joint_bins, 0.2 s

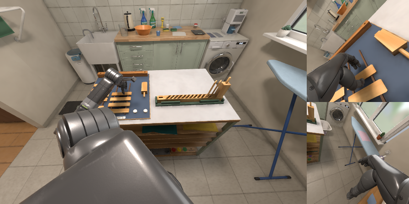R joints 3 81 46 119 89 -103 23, 315 -439 1194, 0 0 -100, 100 0 0, 96, tips 15 -12 123, 21 106 124, 4 106 125, -13 107 122, -28 104 102. L joints -26 45 46 113 29 -83 33, 266 627 903, -7 8 -99, -64 -77 -2, 38, tips 15 -20 124, 24 -73 125, 6 -74 125, -10 -40 66, -21 -39 59. Torso joints 323. Base. Head 48 48. Camera 51 59 1412, 43 50 -75, 74 -67 -1

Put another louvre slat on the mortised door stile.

128 128 128 128 128 128 128 255 128 128 128 128 128 128 128 128 128 128 128 128 128 128 128 128 124 123 124 123 135 128 102 128 128 128 128 128 128 128 128 128 128 128 128 128 128 128 128 128 128 128 128 128
